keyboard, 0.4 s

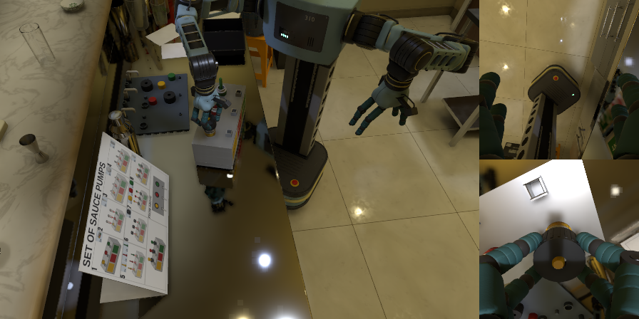R -107 808 778, 0 100 0, -52 0 -85, 31, tips 19 -23 130, 19 24 131, -19 23 130, -19 -23 130. L 381 663 633, 0 100 1, -96 0 -27, 112, tips 19 66 131, 19 -66 131, -19 -66 131, -19 66 131. Base. Camera 1000, 0 80 60, 100 0 0

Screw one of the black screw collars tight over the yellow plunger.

R> f16 w1 x15
